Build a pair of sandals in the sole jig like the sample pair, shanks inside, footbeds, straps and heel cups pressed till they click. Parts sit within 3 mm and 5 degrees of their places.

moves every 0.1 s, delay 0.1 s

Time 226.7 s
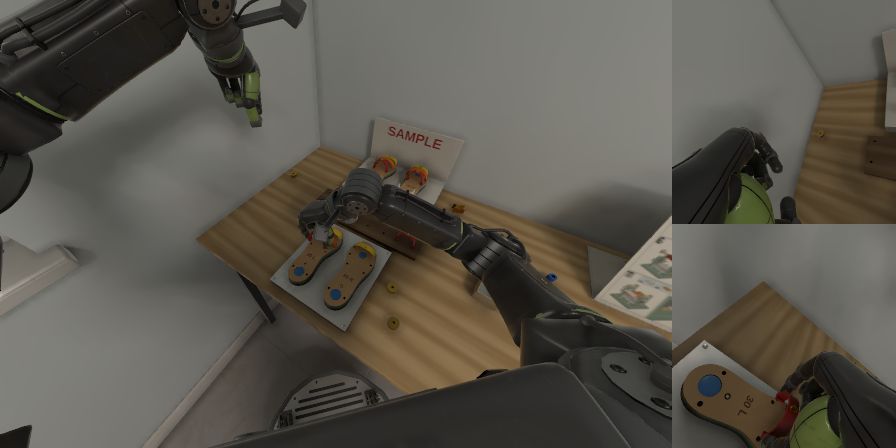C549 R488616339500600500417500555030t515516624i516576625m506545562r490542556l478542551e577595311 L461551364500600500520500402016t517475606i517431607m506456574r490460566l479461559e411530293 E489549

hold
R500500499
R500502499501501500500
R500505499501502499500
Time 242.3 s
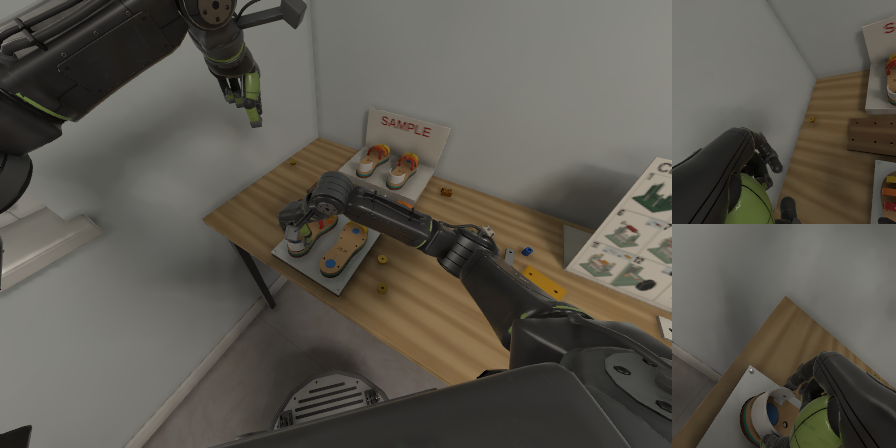C549 R474619343499600500417499555029t516516624i515576625m506545562r490543556l478541551e565596313 L461552364500600500520500402016t517475606i517431607m506456574r490460566l479461559e411530293 E489549

R500502499t504543485i506459484
R500504499
R499508498500499500500i502458483
R500511499
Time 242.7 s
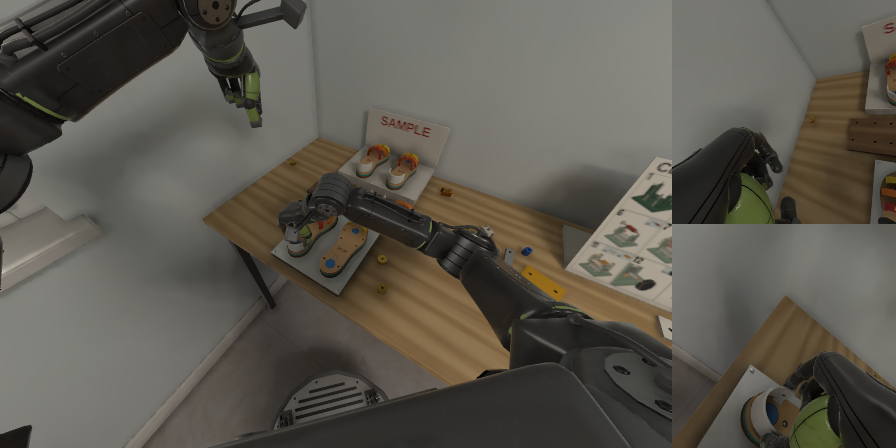C549 R474620343499600501417499555029t516516624i516576625m506545562r490543556l478541550e565596313 L461551364500600500520500402016t517475606i517431607m506456574r490460566l479461559e411530293 E489549

R501512500
R500514500
R500515499
R500515499
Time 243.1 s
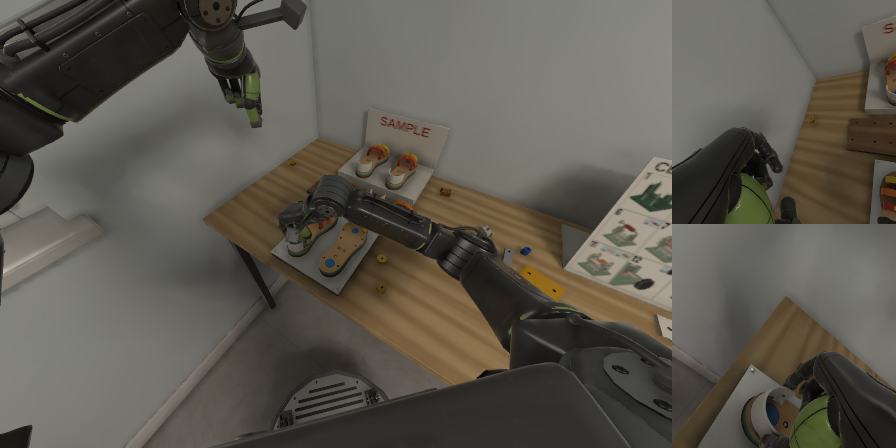C549 R474621344498600501416498555029t517516624i517575625m506545562r490543556l478541550e565597314 L461551365500600500520500402016t517475606i517431607m506456574r490460566l479461559e410530294 E489549

R501514499
R501508499
R501502499
R501498499
R501495498
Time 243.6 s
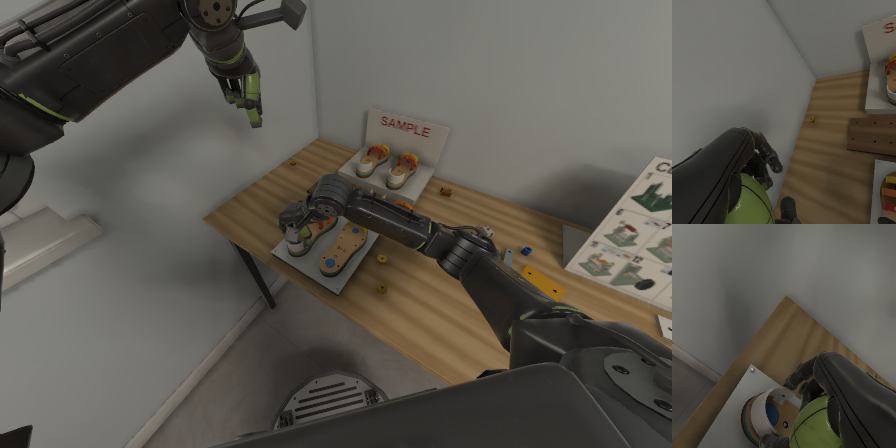C549 R474621344499600501416499555029t517515624i517575625m506545562r490543556l478541550e565596313 L461552365500600500520500402016t517475606i517431607m506456574r490460566l479461559e411530294 E489549

R500494498
R500495498
hold
hold
